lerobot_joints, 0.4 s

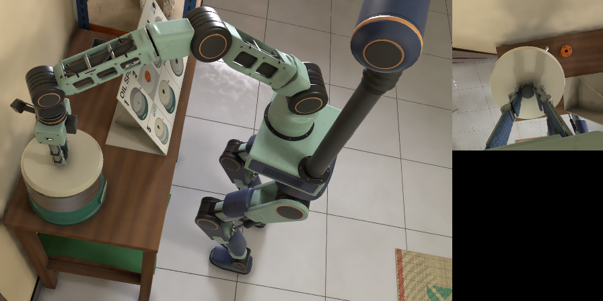R joints -27 49 17 60 -14 73 25, 544 372 230, 0 0 -100, 32 -95 0, 30. Torso joints 335. Base. Camera 122 874 1375, 3 -52 -86, -93 -33 17
{"j1.pos": -27.3, "j2.pos": 49.0, "j3.pos": 17.3, "j4.pos": 59.9, "j5.pos": -13.8, "j6.pos": 73.0, "j7.pos": 24.6, "grip.pos": 22, "t1.pos": 335.1, "forward.pos": 0.0, "left.pos": 0.0, "turn_left.pos": 0.0}

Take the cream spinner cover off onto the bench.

{"j1.pos": -24.3, "j2.pos": 33.6, "j3.pos": 19.0, "j4.pos": 83.0, "j5.pos": -11.6, "j6.pos": 65.6, "j7.pos": 25.2, "grip.pos": 0, "t1.pos": 335.1, "forward.pos": -0.1, "left.pos": -0.1, "turn_left.pos": 0.0}
